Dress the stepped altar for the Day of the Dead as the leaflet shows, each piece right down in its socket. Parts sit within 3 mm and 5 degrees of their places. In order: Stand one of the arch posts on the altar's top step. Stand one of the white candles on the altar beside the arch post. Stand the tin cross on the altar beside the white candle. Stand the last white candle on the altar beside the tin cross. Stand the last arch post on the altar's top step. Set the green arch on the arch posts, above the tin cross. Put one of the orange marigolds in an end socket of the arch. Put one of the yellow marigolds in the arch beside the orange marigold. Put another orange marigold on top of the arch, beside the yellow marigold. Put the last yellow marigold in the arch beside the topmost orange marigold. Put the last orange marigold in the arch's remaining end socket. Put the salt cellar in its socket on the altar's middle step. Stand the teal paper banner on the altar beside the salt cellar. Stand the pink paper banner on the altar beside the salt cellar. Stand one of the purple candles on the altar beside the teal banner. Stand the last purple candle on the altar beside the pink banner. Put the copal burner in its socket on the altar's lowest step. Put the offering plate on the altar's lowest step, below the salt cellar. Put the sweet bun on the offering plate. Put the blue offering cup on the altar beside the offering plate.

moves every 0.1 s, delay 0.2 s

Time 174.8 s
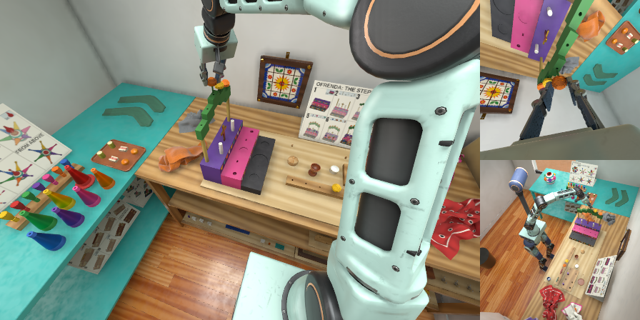C552 R477582397479586546409500459034e538512291

R500504500
R500505500
R500507500
R500509500
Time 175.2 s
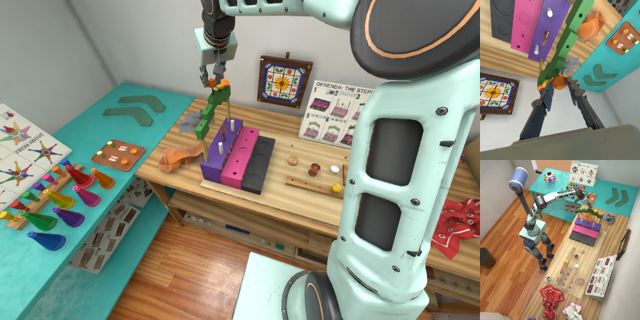C552 R477583396479586546409500459034e538512291

R500511500
R500509500
R500505500
R500503500
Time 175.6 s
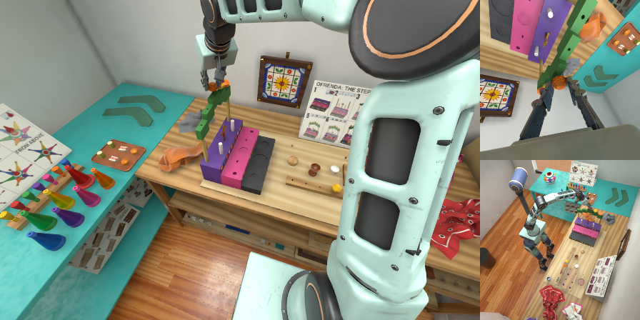C552 R477587397479586546409500459034e538513291

hold
hold
R500501500499500500511
hold
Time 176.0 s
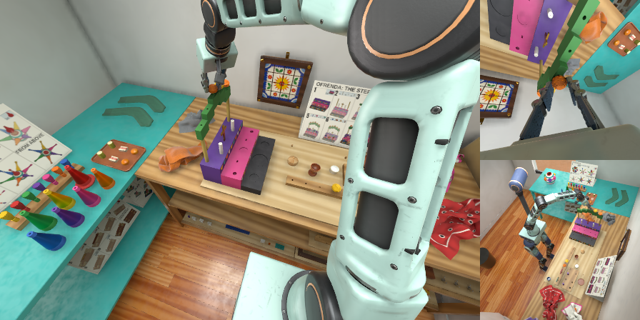C552 R477588397479586546409500459034e538513291

hold
hold
R500497498
R502493496
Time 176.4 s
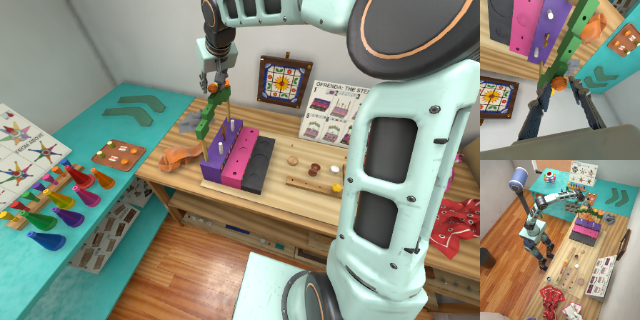C552 R477588397479586546409499459045e538513292

R505485492
R508478487
R518480485
R532491485
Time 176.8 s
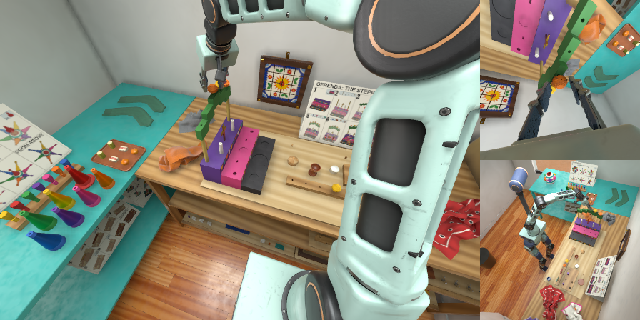C552 R479582393479586546409499459045e539510287

R543502486
R549511486499499499500
R549516487e517493479
R549520487499499500500
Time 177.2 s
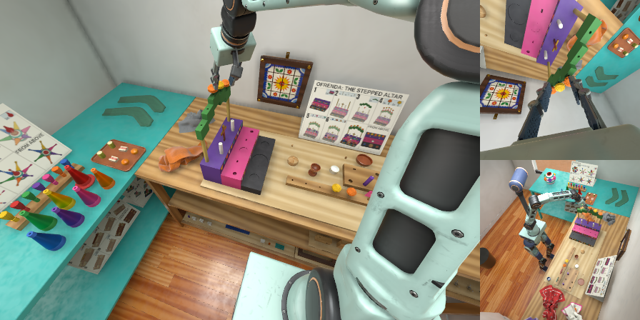C552 R495582387479586546409500459045e545505276

R548522487499499500500
R547523486
R545524486499499499500
R545525486499498499500
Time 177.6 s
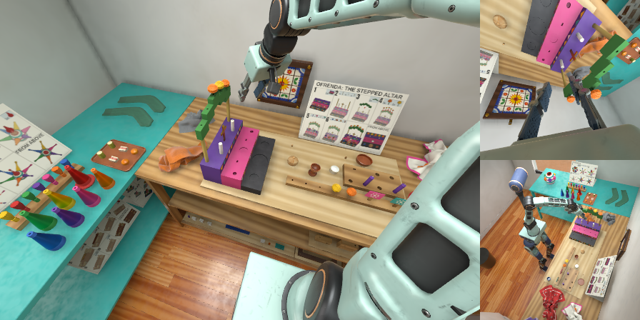C552 R514590381478587545409499457045e550503268

R545526485
R545526484499499499500
R544527483499499499500
R543527483499499499500
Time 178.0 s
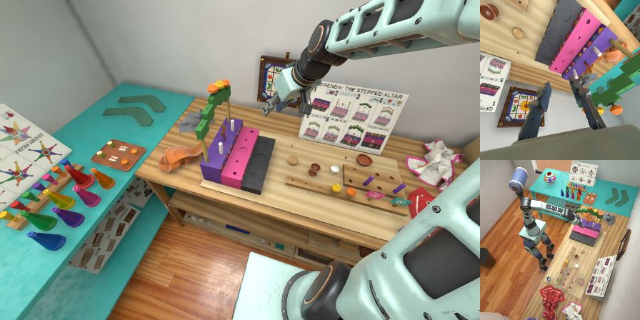C552 R534601375478587544410499456045e556503265

R543528483499499499500
R543528482499499499500
R542529481499498499500
R541529481
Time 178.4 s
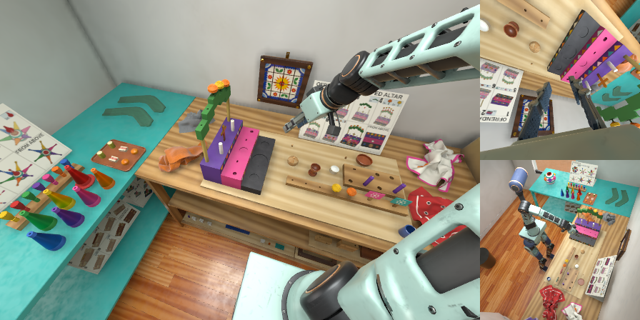C552 R555615366477588542411500454045e565505264

R540529481
R540530480499499499500
R539530479
R539531479499499499500
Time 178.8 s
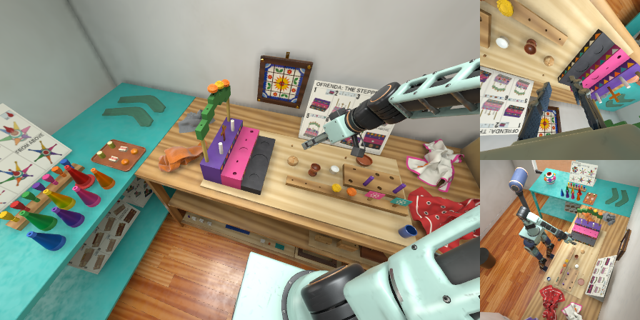C552 R572628358477588541413500452045e578509263

R538531479
R538532478500499500500
R537533477
R535534477499500499500
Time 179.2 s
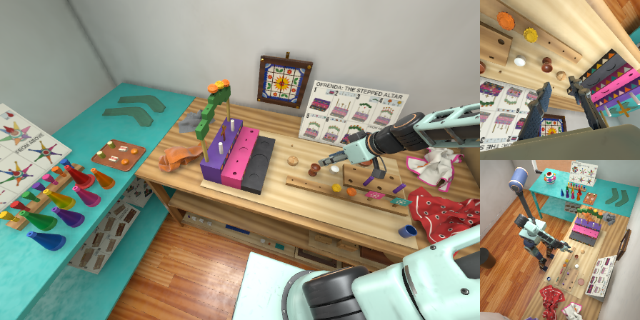C552 R587640350476588541413500450045e593517260

R530533480499500499500
R526533483
R518530490
R506526500
